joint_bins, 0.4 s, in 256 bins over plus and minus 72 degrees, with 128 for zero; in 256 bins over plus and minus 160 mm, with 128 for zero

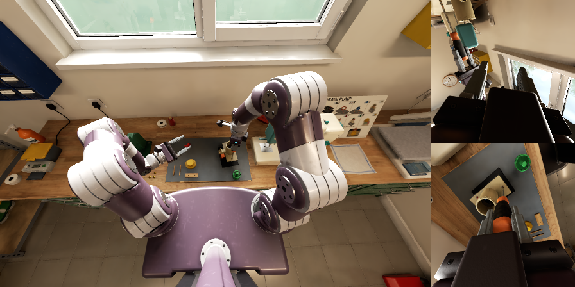R joints -14 10 35 107 0 28 121, 379 -106 255, 2 0 -100, -96 29 -2, 30. L joints 34 23 72 88 -87 -86 157, 393 145 263, 60 -80 -7, 76 54 35, 54. Torso joints 888. Base. Camera 9 0 889, 52 -1 -86, -2 -100 0

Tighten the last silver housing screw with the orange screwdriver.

128 126 127 129 128 129 121 1 128 128 128 128 128 128 128 147 128 128 128 128
